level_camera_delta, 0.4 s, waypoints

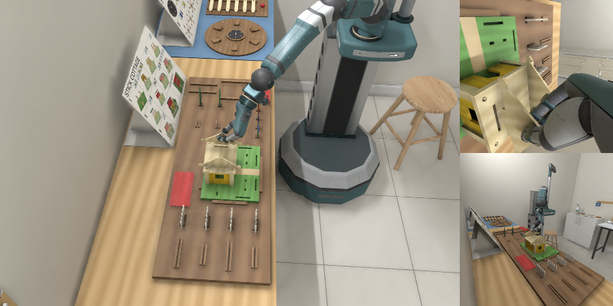R -16 1088 997, -71 70 8, 4 15 -99, 0, tips 15 39 125, 21 54 125, 3 52 125. Base. Camera 1258, 1 76 65, 100 -1 0

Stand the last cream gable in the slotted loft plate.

R501500499t499512496i499493497m501494497
